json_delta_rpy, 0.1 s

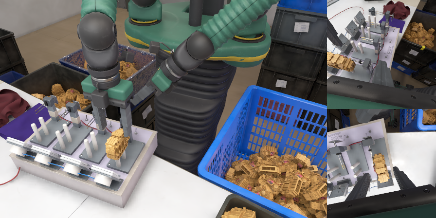R 567 -39 227, 0 0 -100, -5 100 0, 62. L 429 -52 218, 20 -67 -72, -98 -16 -12, 0. Camera 962 275 685, -71 -31 -63, -40 92 -1

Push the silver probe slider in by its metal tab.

{"right": {"position": {"x": 0.0, "y": -0.5, "z": 16.9}}, "left": {"position": {"x": 0.2, "y": 1.5, "z": 9.8}, "grip": 0.36}}
